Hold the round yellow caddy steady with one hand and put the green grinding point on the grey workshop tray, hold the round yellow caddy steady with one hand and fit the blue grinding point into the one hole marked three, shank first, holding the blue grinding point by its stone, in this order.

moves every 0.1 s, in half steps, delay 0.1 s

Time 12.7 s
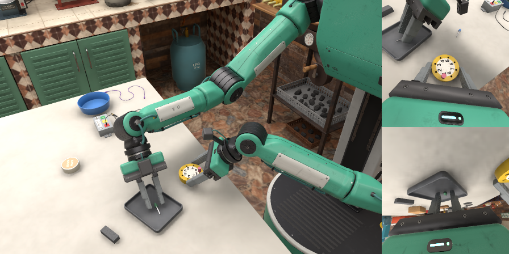C538 R469668382528574439591500542024e523636477 L492670409428568513517500598069e616654369

R492458531506482506500
R486454558508470510503
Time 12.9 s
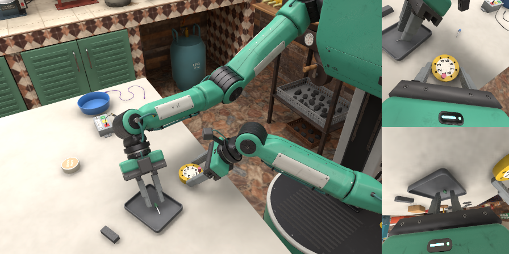C538 R468664383530575441589501546024e521633477 L492670409428568513517500598069e616654369

R477462590511456512500
R472474613513446513500
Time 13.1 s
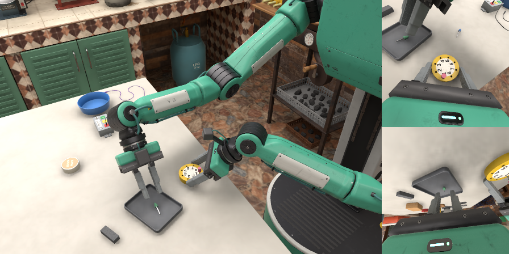C538 R466660390533578448583503556027e518629480 L492670409428568513517500598069e616654369

R467486624512442510500
R469496621511442505500
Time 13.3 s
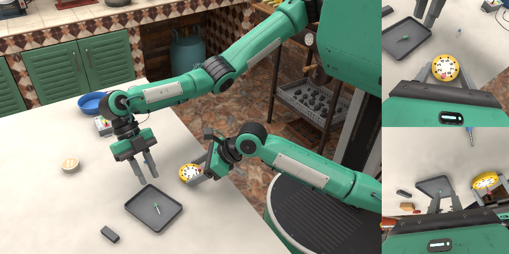C538 R463658402539582458569504572027e513624484 L492670409428568513517500598069e616654369

R475506601509450501500
R484514576506462502503
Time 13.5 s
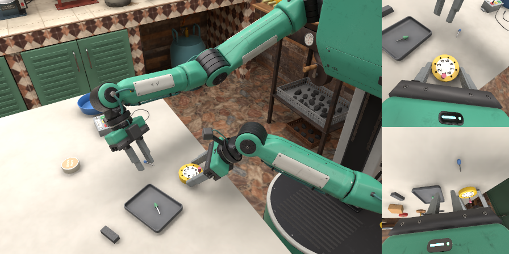C538 R459658414545584470553502584027e510619485 L492670409428568512517500598069e616654369

R492516545504476501500
R497512522503486499500
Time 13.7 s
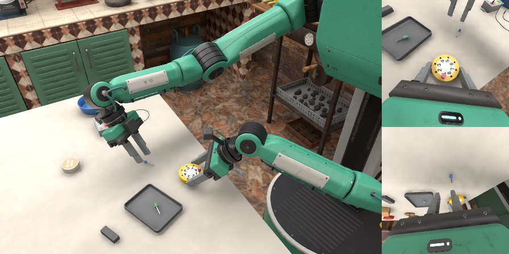C538 R458659420547584475545501589030e509617486 L492670409428568512517500598069e616654369

R502506508
R505502503
